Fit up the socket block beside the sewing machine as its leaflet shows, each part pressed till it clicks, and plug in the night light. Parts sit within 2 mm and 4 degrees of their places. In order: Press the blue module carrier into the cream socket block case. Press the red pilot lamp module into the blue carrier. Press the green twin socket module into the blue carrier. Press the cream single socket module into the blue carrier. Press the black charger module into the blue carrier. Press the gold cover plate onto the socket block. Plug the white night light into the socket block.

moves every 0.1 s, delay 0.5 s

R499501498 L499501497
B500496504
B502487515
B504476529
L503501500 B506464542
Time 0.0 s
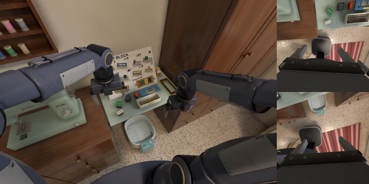C550 R546638326500600500596500529110e572538256 L468619331500600500596500529110e439540255

B508454554
B510446563
B511442568
B512439573
B512440571
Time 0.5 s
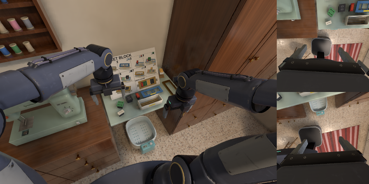C550 R546637326500600500596500529110e572538255 L468619331500600500596500529110e439540256

B511443567
B510448561
B508457551
B506466540
B503479525
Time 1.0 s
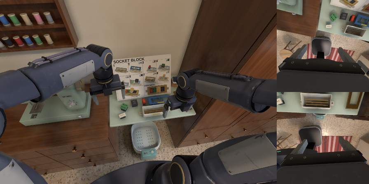C550 R546638326500600500596500529110e570538253 L468619331500600500596500529110e437540256

R499499497 B501491511
hold
hold
hold
hold
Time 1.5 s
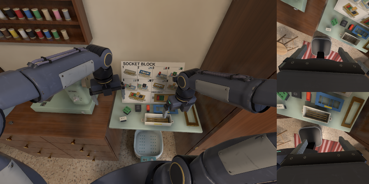C550 R546638325500600500596500529110e571538255 L468619331500600500596500529110e438540255

R501509504500502500460 L492501495
R501517511500504500460 L483500492
R503525520500506500460 L475500490
R505531526500507500500 L470499488
R506537530501508500460 L465499485
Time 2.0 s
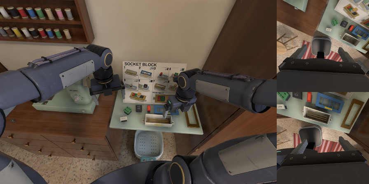C550 R546638326500600500596500529110e572538256 L468619331500600500596500529110e439540255

R506540532501509500460 L462499484
R506540533501510500467 L465499485
R506540533501510500500 L471499488
R506540532501509500500 L480499491
R506540532501509500500 L487499493
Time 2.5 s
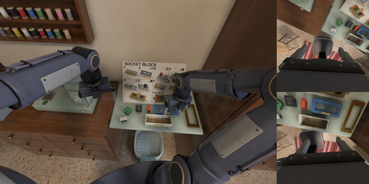C550 R548650336500600499598500520084e571540271 L456619327500600500596500529110e434539250

R506538528501508499500 L494499495
R504533522501506499500 L498500497
R502525512501504500500
R501519504
R500509500
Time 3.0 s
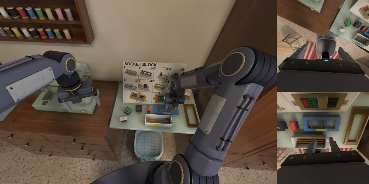C550 R551672355500600499600500502044e568551299 L441618321500600500596500529110e427538241

hold
R500500498
hold
hold
hold
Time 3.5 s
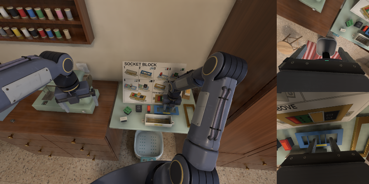C550 R552687363500600500600500493044e566563313 L439618321500600500596500529110e427538240

L501500497
R500500498 L501500496
hold
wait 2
R501504498
R500507498
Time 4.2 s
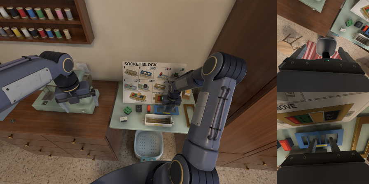C550 R552687363500600500600500493044e566563314 L440618321500600500596500529110e427538240

R500509498
R500509498
R501506498
hold
hold
R500500498500500500460
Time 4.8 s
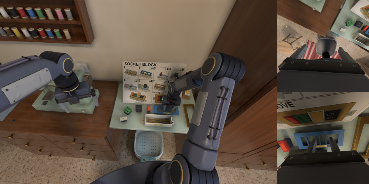C550 R552689363500600500600500494044e566564315 L440618320500600500596500529110e427538239

R500500498500500500460
R500500499500500500460
R501500499500500500462
hold
R500500498
R500499498
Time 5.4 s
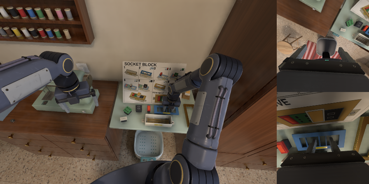C550 R552691363500600500600500493044e566565316 L440618320500600500596500529110e427538239

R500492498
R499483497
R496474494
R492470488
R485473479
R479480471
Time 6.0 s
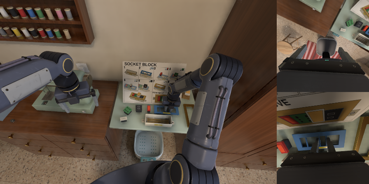C550 R552691363500600500600500493025e566565316 L440618320500600500596500529110e427538239

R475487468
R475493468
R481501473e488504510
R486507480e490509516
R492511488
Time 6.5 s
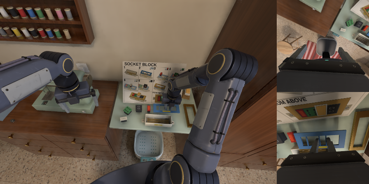C550 R548678358500600500600500493027e565556306 L440618320500600500596500529110e427538239

R497513493
R500509497
hold
hold
hold
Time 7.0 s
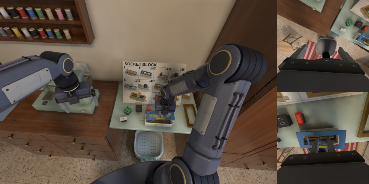C550 R537675344500600500600500493025e560550301 L440618321500600500596500529110e427538240

R500503498
R500505498
R501506498500500499500
R501506498
R501506499
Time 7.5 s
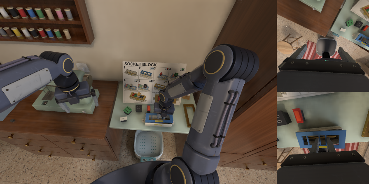C550 R536679342499600500600500493025e559551303 L440618320500600500596500529110e427538240

R500505499
R501506498
R501507498
R501507498
R501508498
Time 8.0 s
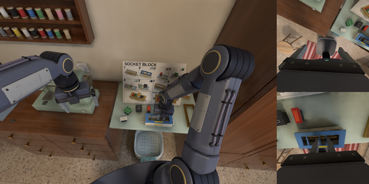C550 R536681342500600500600500493025e558552305 L440618320500600500596500529110e427538240

R501510498
R501511498
hold
hold
R501506498
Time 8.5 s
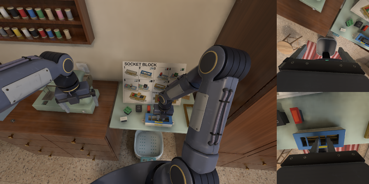C550 R535682342500600500600500493025e558553306 L440618321500600500596500529110e427538240

R501502498
R501500498 L501500498
R501498498
hold
hold
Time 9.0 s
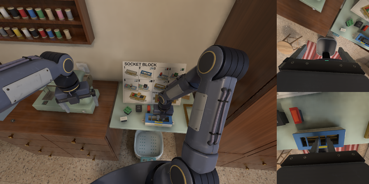C550 R536683343500600500600500493025e557553307 L440619321500600500596500529110e427538241

R499500497
hold
hold
hold
hold
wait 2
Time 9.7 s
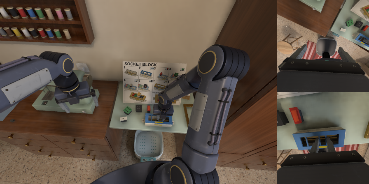C550 R535682342500600500600500493025e557553306 L440618320500600500596500529110e427538239

hold
R499500497500500500510
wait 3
R500499499
R501492500500499500500
R501486502500496500522
R498489504500490500500
R494495507500483500500
R491498510500476500500
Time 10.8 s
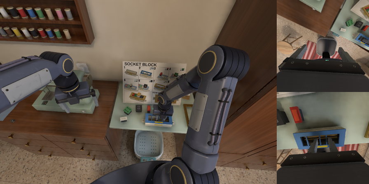C550 R535682342500600500600500493035e557553306 L440618320500600500596500529110e427538239

R490500513501471500500
R489501514501468500500
R488500515500467499500
R488500515500466499500
R488501515500467500500
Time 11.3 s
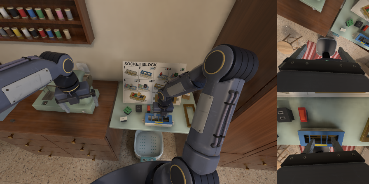C550 R534677344500600500600500508057e559552304 L440618320500600500596500529110e427538240

R488501515500467501500
R489500514501467500500
R489501514501467500500
R488502513500469500500
R491504511500475500500
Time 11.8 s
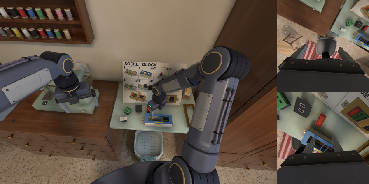C550 R527677352501600500577500563057e561556309 L440618320500600500596500529110e427538239

R493508508501480500500
R496512504501487500500
R498512502501494500500
R499507500500498500500
hold
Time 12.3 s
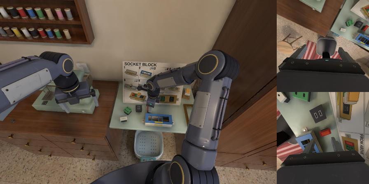C550 R521678361500600499525500597057e562563315 L440618320500600500596500529110e427538239

R500500498
hold
R500501498
R500505499
R500508499
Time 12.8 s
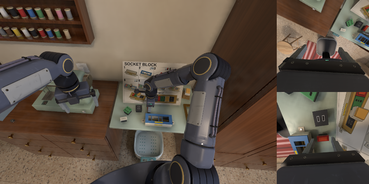C550 R519682364500600500504500600057e561568319 L440618320500600500596500529110e427538239

R500510498
R500509498501500500500
R500505499
hold
hold
R500500498500500500460
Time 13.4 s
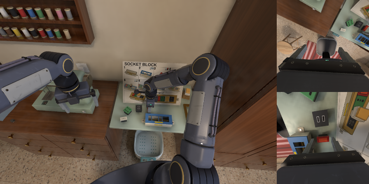C550 R518684364500600500504500600057e560569320 L440618320500600500596500529110e427538239

R501500498500500500460
R501500498500500500460
hold
R500501499500500500460
R500501499501500500460
R500499499501500500490
R500490498500500500490
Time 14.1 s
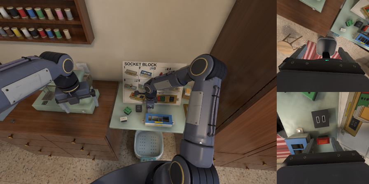C550 R518686364500600500504500600057e560570321 L440618320500600500596500529110e427538239

R500480497500500500490
R501473492e502500499
R500470484e502495496
R501476472500501500500e500492494
R500485463e498493494
